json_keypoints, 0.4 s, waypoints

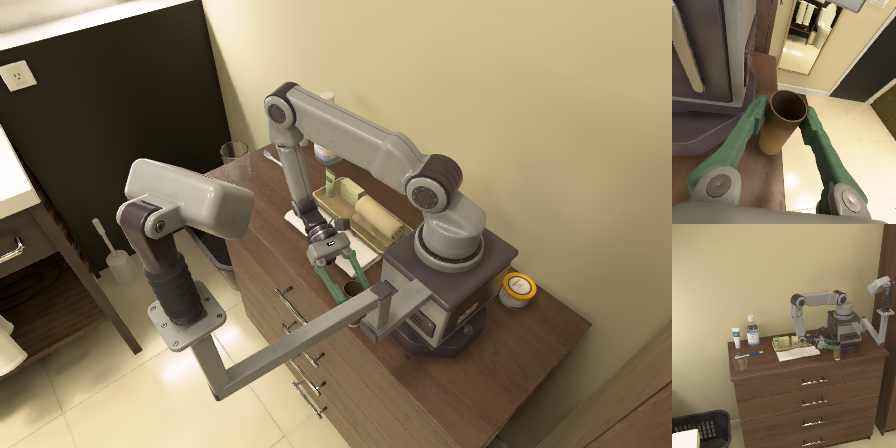R 98 146 100, -93 17 -32, 16 99 4, 40. Camera -271 493 832, 53 -44 -73, -64 -77 0
{"arm": {"points": [209.8, 125.9, 137.8, 92.8, 116.7, 98.7, 102.7, 175.5, 100.9]}}

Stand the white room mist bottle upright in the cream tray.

{"arm": {"points": [237.4, 100.3, 136.2, 120.8, 111.3, 97.8, 138.2, 164.5, 101.2]}}
